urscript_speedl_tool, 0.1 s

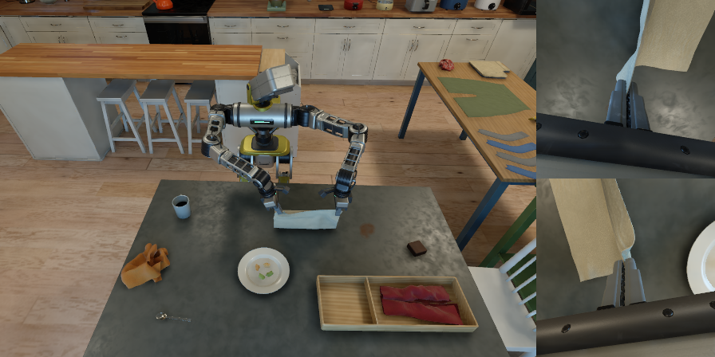R 41 1062 934, 37 93 -2, -6 1 -100, 2. L 298 1055 918, 1 100 -1, 7 1 100, 2. Base. Camera 1210, -1 68 73, 100 1 0

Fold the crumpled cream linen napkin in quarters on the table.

speedl(in_tool([-0.011, 0.040, 0.031, 0.00, 0.00, 0.00]), a=5) # right
rq_move(254) # right
speedl(in_tool([-0.002, -0.037, 0.035, 0.00, 0.00, 0.00]), a=5) # left
rq_move(255) # left
set_base([0.000, 0.000, 0.00])
